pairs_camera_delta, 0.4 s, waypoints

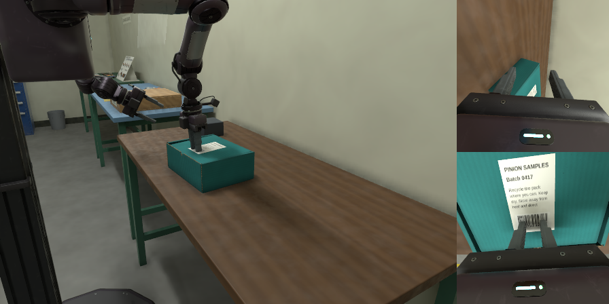R -113 -18 1081, 6 93 36, 55 27 -79, 25. L -288 -157 1246, 84 41 36, 49 -86 -17, 60. Base. Camera 446, 0 -94 -33

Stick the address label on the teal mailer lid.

R: position x=-1 y=-3 z=-3 rotation rx=-0.1 ry=-0.5 rz=-0.1 grip=+3 | L: position x=+0 y=+0 z=+0 | base forward=+0 left=+0 turn_left=+0.0
